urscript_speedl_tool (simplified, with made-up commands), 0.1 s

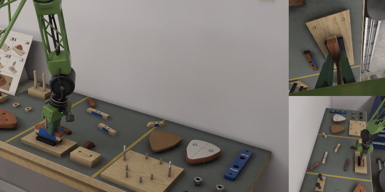R -317 826 1464, -22 97 13, -51 0 -86, 17. Base. Camera 883, 2 41 91, 100 -4 0

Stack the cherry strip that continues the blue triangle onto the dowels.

speedl(in_tool([0.000, 0.000, 0.000, 0.00, 0.00, 0.00]), a=5)
rq_move(178)
set_base([0.000, 0.000, 0.00])
